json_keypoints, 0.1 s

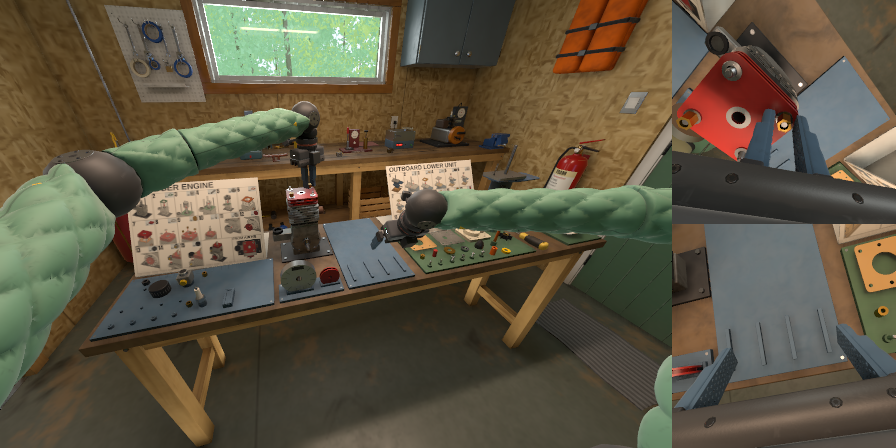R 647 -337 126, 57 -1 -82, -1 -100 0, 106. L 894 -132 246, 0 0 -100, 54 -84 0, 21. Base. Camera 150 -29 518, 83 -22 -50, -26 -97 0
{"right": {"points": [578.6, -336.3, 224.1, 647.9, -274.1, 125.7, 647.0, -399.7, 125.8]}, "left": {"points": [893.8, -132.5, 366.2, 904.7, -149.2, 246.2, 882.6, -115.2, 246.3]}, "base": [0.0, 0.0, 0.000]}

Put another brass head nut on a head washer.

{"right": {"points": [578.6, -336.4, 224.1, 647.8, -274.1, 125.8, 647.0, -399.8, 125.9]}, "left": {"points": [894.1, -132.7, 367.5, 911.4, -142.1, 247.4, 875.8, -122.7, 247.6]}}
